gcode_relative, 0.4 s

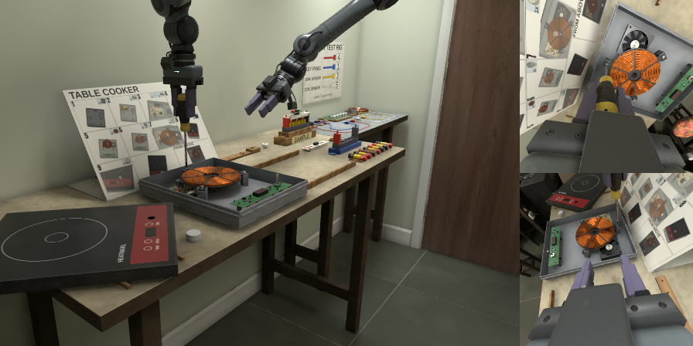R 518 37 991, 6 84 -55, 100 -7 0, 46. L 582 264 1006, 0 0 -100, -98 -22 0, 31. Base. Camera -270 1019 1195, 59 -75 -30, -78 -62 2

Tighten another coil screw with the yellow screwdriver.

T2 G91 G1 X-0.5 Y0.1 Z0.5 A0.1 B0.0 C50.8 S0.0
